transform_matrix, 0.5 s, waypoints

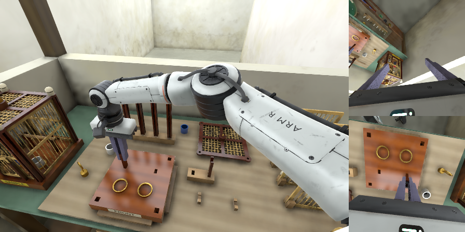R 580 -29 110, 0 0 -100, 57 82 1, 9. L 340 383 430, 47 17 -87, -35 94 0, 128. Base. Head -25 37. Camera 148 -36 587, 72 -34 -60, -42 -91 0
right matrix: -0.819 0.574 0.005 0.580 0.574 0.819 0.003 -0.029 -0.003 0.005 -1.000 0.110; gripper: 0.009
left matrix: -0.812 -0.347 0.470 0.340 -0.300 0.938 0.175 0.383 -0.501 0.001 -0.865 0.430; gripper: 0.128
base: 0.000 0.000 0.000
head: -0.434 0.647

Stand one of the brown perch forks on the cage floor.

right matrix: -0.818 0.575 -0.001 0.580 0.575 0.818 0.004 -0.030 0.003 0.003 -1.000 0.110; gripper: 0.030
